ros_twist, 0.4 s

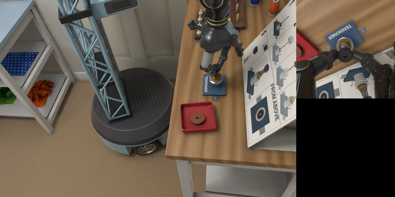R 340 -566 100, 1 0 -100, 83 56 1, 25, tips 0 -26 175, 30 103 173, 0 22 177, -30 99 175. Camera 74 -1185 767, 1 65 -76, 96 -22 -17

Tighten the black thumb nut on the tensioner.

twist: {linear: {x: 0.001, y: -0.001, z: 0.000}, angular: {x: 0.01, y: 0.01, z: -1.89}}
gripper: {position: 0.010}
thumb: {thumb_x: 0.000, thumb_y: 0.000, thumb_z: 0.000}
index: {index_x: 0.000, index_y: -0.005, index_z: 0.002}
middle: {middle_x: 0.000, middle_y: 0.000, middle_z: 0.000}
ring: {ring_x: 0.000, ring_y: -0.007, ring_z: 0.003}
